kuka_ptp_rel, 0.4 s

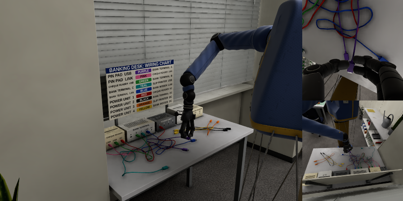R joints 88 49 -123 122 -50 -14 -108, 541 -207 68, -2 20 -98, -11 -97 -20, 8, tips 0 -19 159, 15 9 160, -15 12 161. Torso joints 858. Camera 118 1081 721, 44 -85 -29, -89 -45 -2

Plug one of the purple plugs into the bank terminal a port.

PTP_REL {A1 0.56, A2 -1.06, A3 3.14, A4 0.30, A5 -1.63, A6 -4.40, A7 28.89}
GRIP(0.0)
SET_thumb({thumb_x 0.0, thumb_y 2.2, thumb_z 0.0})
SET_index({index_x 0.0, index_y -2.0, index_z 0.0})
SET_middle({middle_x 0.0, middle_y -1.9, middle_z -0.8})
